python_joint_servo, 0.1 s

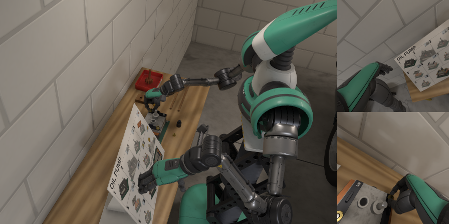R joints 19 25 -35 112 0 -90 57, 470 -145 86, 1 0 -100, 94 -34 1, 0, tips 13 35 123, 16 58 124, 6 44 64, -10 42 56, -22 41 51. L joints 2 56 41 118 66 -101 4, 372 465 342, 0 0 -100, -100 0 0, 96, tips 15 12 123, 21 -106 124, 4 -106 125, -13 -107 122, -28 -104 102. Torso joints 370. Base. Camera 390 1023 1132, 0 -74 -67, -99 -9 11
right.servo_j([0.336, 0.439, -0.617, 1.952, 0.000, -1.576, 1.000])
right.gripper.move(0.000)
right.move_thumb(0.013, 0.035, 0.123)
right.move_index(0.016, 0.058, 0.124)
right.move_middle(0.006, 0.044, 0.064)
right.move_ring(-0.010, 0.042, 0.056)
right.move_little(-0.022, 0.041, 0.051)
left.servo_j([0.028, 0.986, 0.716, 2.054, 1.153, -1.766, 0.067])
left.gripper.move(0.096)
left.move_thumb(0.015, 0.012, 0.123)
left.move_index(0.021, -0.106, 0.124)
left.move_middle(0.004, -0.106, 0.125)
left.move_ring(-0.013, -0.107, 0.122)
left.move_little(-0.028, -0.104, 0.102)
torso.move(0.370)
base.move(0.000, 0.000, 0.000)

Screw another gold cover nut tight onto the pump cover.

right.servo_j([0.328, 0.573, -0.592, 1.978, 0.256, -1.363, 0.702])
right.gripper.move(0.004)
right.move_thumb(0.013, 0.033, 0.124)
right.move_index(0.015, 0.060, 0.124)
left.servo_j([0.029, 0.988, 0.714, 2.056, 1.154, -1.766, 0.070])
